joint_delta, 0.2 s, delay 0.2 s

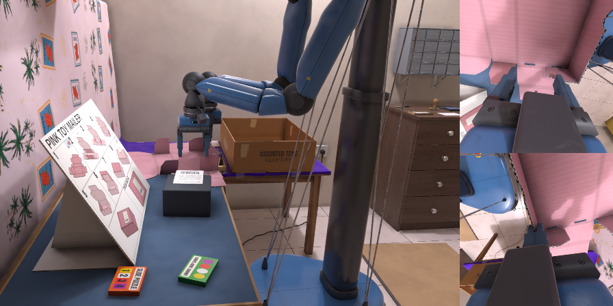R joints -13 -1 103 0 -101 -78, 417 -136 62, 1 0 -100, 100 2 1, 4. L joints -23 14 88 0 -101 -66, 485 45 79, 1 0 -100, -100 -1 -1, 75. Torso joints 756. Base. Camera 593 1256 467, -18 -94 -30, -98 18 3

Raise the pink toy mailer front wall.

R501506482501507465496 L503500508503487542502 T498 B500500500
